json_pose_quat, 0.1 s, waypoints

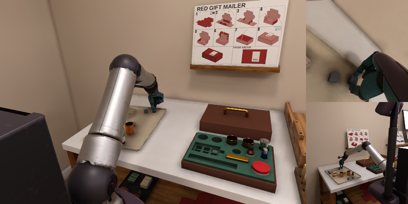R 760 167 29, 0 0 -100, 99 16 0, 9, tips 15 28 124, 15 61 125, 6 43 74, -10 40 66, -22 39 59. Base. Camera -203 -313 521, 82 42 -39, 42 -90 -7
{"arm": {"position": [0.760, 0.167, 0.029], "rotation": [0.001, -0.648, -0.762, 0.000], "gripper": 0.009, "thumb": [0.015, 0.028, 0.124], "index": [0.015, 0.061, 0.125], "middle": [0.006, 0.043, 0.074], "ring": [-0.010, 0.040, 0.066], "little": [-0.022, 0.039, 0.059]}, "base": [0.000, 0.000, 0.000]}

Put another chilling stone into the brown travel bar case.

{"arm": {"position": [0.760, 0.166, 0.029], "rotation": [0.002, -0.648, -0.762, -0.003], "gripper": 0.000, "thumb": [0.016, 0.039, 0.122], "index": [0.016, 0.052, 0.123], "middle": [0.006, 0.043, 0.072], "ring": [-0.010, 0.040, 0.063], "little": [-0.021, 0.039, 0.057]}}
